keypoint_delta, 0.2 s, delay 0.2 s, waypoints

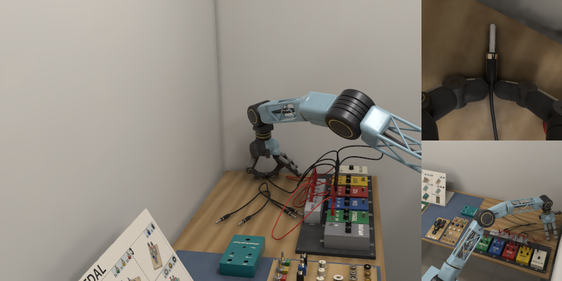R 182 715 1981, 6 98 21, 99 -9 10, 5, tips 0 -16 158, 30 121 160, 0 13 159, -30 121 161. Base. Camera 722, -1 27 96, 100 5 0

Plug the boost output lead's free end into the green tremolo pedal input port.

R499498499507499503496499502t500505498i500488509m500493497r500488509 B499500500
